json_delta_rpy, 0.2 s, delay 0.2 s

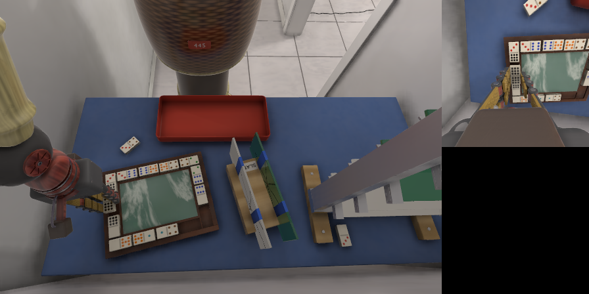R 596 -224 824, 0 1 -100, -20 98 0, 24. Base. Camera 719 15 1374, -41 5 -91, 5 100 4

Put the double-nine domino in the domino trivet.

{"arm": {"position": {"x": -0.1, "y": 0.7, "z": -2.4}, "grip": 0.11}}
